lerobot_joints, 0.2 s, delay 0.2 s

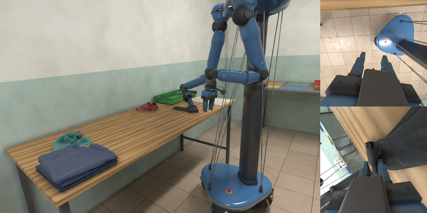R joints 42 6 63 27 -113 -54, 294 -286 52, -21 75 -62, 10 -62 -78, 26. L joints 11 -28 128 7 -98 -64, 273 225 161, 7 -11 -99, -81 -58 1, 45. Torso joints 836. Base. Camera 565 1399 505, 1 -97 -26, -100 1 -5
{"right_j1.pos": 42.3, "right_j2.pos": 5.6, "right_j3.pos": 62.7, "right_j4.pos": 26.7, "right_j5.pos": -112.7, "right_j6.pos": -53.8, "right_grip.pos": 28, "left_j1.pos": 10.5, "left_j2.pos": -28.1, "left_j3.pos": 128.4, "left_j4.pos": 6.8, "left_j5.pos": -97.6, "left_j6.pos": -63.9, "left_grip.pos": 48, "t1.pos": 836.3, "forward.pos": 0.0, "left.pos": 0.0, "turn_left.pos": 0.0}

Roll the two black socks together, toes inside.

{"right_j1.pos": 40.8, "right_j2.pos": 0.4, "right_j3.pos": 78.1, "right_j4.pos": 23.2, "right_j5.pos": -113.9, "right_j6.pos": -50.1, "right_grip.pos": 41, "left_j1.pos": 10.7, "left_j2.pos": -28.2, "left_j3.pos": 128.4, "left_j4.pos": 6.8, "left_j5.pos": -97.5, "left_j6.pos": -64.1, "left_grip.pos": 48, "t1.pos": 836.3, "forward.pos": -0.1, "left.pos": 0.0, "turn_left.pos": 0.0}
